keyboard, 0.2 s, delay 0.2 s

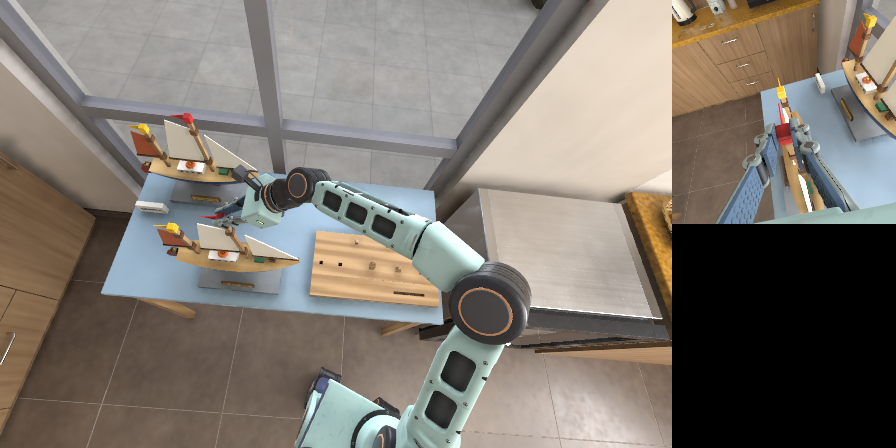R -216 681 321, -74 67 6, 8 0 100, 18. Base. Camera 1076, 8 91 42, 100 -8 0

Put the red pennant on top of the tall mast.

> d1 f8 x18
